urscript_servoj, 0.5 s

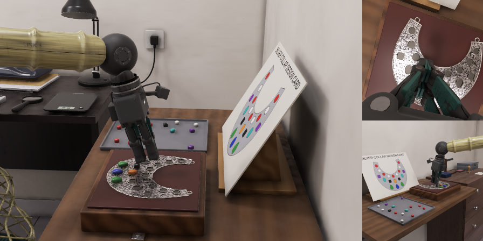R joints 125 51 55 97 -77 -69 29, 824 -341 930, 24 4 -97, 17 -99 0, 0. Torso joints 484. Base. Camera 1123 -1292 1380, -21 91 -35, 97 23 1
servoj([2.1811, 0.8975, 0.9536, 1.6859, -1.3389, -1.2013, 0.5113])
rq_move(255)
set_torso([0.484])
set_base([0.000, 0.000, 0.0000])

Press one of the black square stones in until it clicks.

servoj([2.1700, 0.8976, 0.9428, 1.6881, -1.3464, -1.1823, 0.5129])
